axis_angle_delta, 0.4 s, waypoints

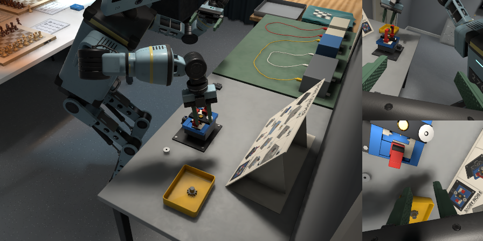R 540 -470 155, 20 -10 -97, 96 23 17, 35. L 462 67 261, -27 -94 -21, -96 27 4, 110. Base. Camera 610 -1293 870, -13 74 -66, 98 18 0

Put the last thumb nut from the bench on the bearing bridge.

right position: -5.3 -2.7 -3.1; rotation: -0.18 0.12 0.98 46.7; gripper: 4.0
left position: 0.0 0.0 0.0
base: 0.0 0.0 0.0
